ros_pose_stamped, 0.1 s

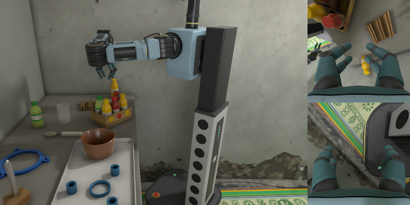R -9 -258 431, -25 0 -97, 0 100 0, 112, tips 19 -66 131, 19 66 131, -19 66 131, -19 -66 131. L 464 197 1002, 0 -2 -100, 95 30 -1, 32, tips 18 24 131, 19 -24 131, -19 -24 131, -19 24 131. Base. Camera -468 1078 1359, 52 -77 -38, -82 -57 3
right_pose: {position: {x: -0.0092, y: -0.2575, z: 0.4310}, orientation: {x: 0.001, y: -0.992, z: 0.000, w: 0.124}}
right_gripper: {position: 0.1117}
right_thumb: {thumb_x: 0.0186, thumb_y: -0.0659, thumb_z: 0.1311}
right_index: {index_x: 0.0186, index_y: 0.0658, index_z: 0.1312}
right_middle: {middle_x: -0.0186, middle_y: 0.0658, middle_z: 0.1312}
right_ring: {ring_x: -0.0186, ring_y: -0.0657, ring_z: 0.1312}
left_pose: {position: {x: 0.4635, y: 0.1967, z: 1.0018}, orientation: {x: 0.592, y: 0.806, z: -0.008, w: 0.006}}
left_gripper: {position: 0.0317}
left_thumb: {thumb_x: 0.0185, thumb_y: 0.0240, thumb_z: 0.1310}
left_index: {index_x: 0.0186, index_y: -0.0240, index_z: 0.1310}
left_middle: {middle_x: -0.0186, middle_y: -0.0240, middle_z: 0.1311}
left_ring: {ring_x: -0.0186, ring_y: 0.0235, ring_z: 0.1310}
base: {forward: 0.0000, left: 0.0000, turn_left: 0.000}

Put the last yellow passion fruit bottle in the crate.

right_pose: {position: {x: -0.0093, y: -0.2574, z: 0.4311}, orientation: {x: 0.001, y: -0.992, z: 0.000, w: 0.123}}
right_thumb: {thumb_x: 0.0186, thumb_y: -0.0658, thumb_z: 0.1312}
right_index: {index_x: 0.0186, index_y: 0.0657, index_z: 0.1312}
right_middle: {middle_x: -0.0186, middle_y: 0.0657, middle_z: 0.1312}
left_pose: {position: {x: 0.4991, y: 0.1390, z: 0.9895}, orientation: {x: 0.523, y: 0.852, z: -0.008, w: 0.015}}
left_gripper: {position: 0.0316}
left_thumb: {thumb_x: 0.0185, thumb_y: 0.0244, thumb_z: 0.1310}
left_index: {index_x: 0.0186, index_y: -0.0237, index_z: 0.1310}
left_middle: {middle_x: -0.0186, middle_y: -0.0243, middle_z: 0.1312}
left_ring: {ring_x: -0.0186, ring_y: 0.0234, ring_z: 0.1311}
base: {forward: 0.0001, left: 0.0000, turn_left: 0.000}
